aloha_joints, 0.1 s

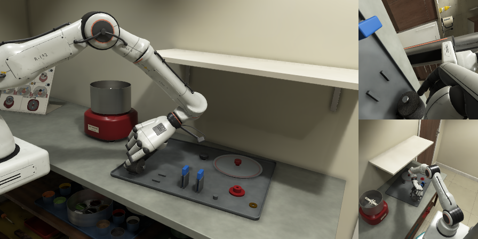R joints 31 57 75 -36 124 95, 477 -188 851, -2 60 -80, -100 5 6, 47, tips 21 19 177, 21 114 178, 9 62 105, -14 58 93, -30 55 84. Torso joints 569. Base. Camera -279 -826 1355, 81 49 -32, 54 -84 5
[0.540, 1.003, 1.317, -0.625, 2.160, 1.653, 0.35, 0.021, 0.019, 0.177, 0.021, 0.114, 0.178, 0.009, 0.062, 0.105, -0.014, 0.058, 0.093, -0.030, 0.055, 0.084, 0.569, 0.000, 0.000, 0.000]

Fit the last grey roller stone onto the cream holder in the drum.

[0.540, 1.020, 1.312, -0.609, 2.135, 1.668, 0.35, 0.021, 0.019, 0.177, 0.021, 0.114, 0.178, 0.009, 0.062, 0.105, -0.014, 0.058, 0.093, -0.030, 0.055, 0.084, 0.569, 0.000, 0.000, 0.000]
